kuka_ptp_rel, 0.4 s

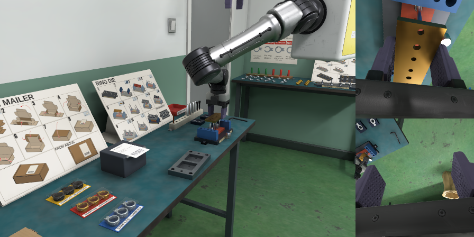R joints 123 24 -108 69 119 -98 42, 598 -170 1393, 0 0 -100, 0 -100 0, 94. L joints 43 57 -80 122 53 -78 -7, 347 252 899, 0 0 -100, -96 -28 0, 50. Torso joints 462. Base. Camera -418 1217 1271, 69 -65 -31, -68 -73 0

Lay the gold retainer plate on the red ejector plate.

L: PTP_REL {A1 -0.36, A2 -0.21, A3 -0.16, A4 -0.71, A5 -0.37, A6 0.54, A7 -0.27}
L: GRIP(39.9)
